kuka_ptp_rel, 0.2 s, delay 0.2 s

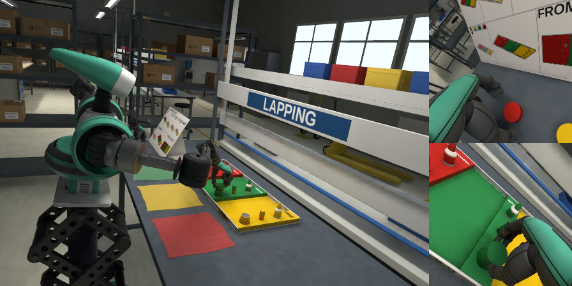R joints 88 29 -90 96 49 -70 67, 560 -14 927, 0 1 -100, 99 13 0, 37, tips 15 19 124, 24 71 126, 6 71 125, -10 43 56, -22 42 51. L joints 51 118 -77 101 67 -36 66, 297 693 913, 0 0 -100, -54 -84 0, 68, tips 15 -5 124, 24 -88 125, 6 -89 125, -10 -40 66, -22 -39 59. Torso joints 261. Base. Camera 0 -1164 1491, 39 88 -27, 92 -37 11

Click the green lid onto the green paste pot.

R: PTP_REL {A1 -0.28, A2 -0.07, A3 -0.12, A4 -0.19, A5 -0.30, A6 0.25, A7 0.07}
R: GRIP(22.3)
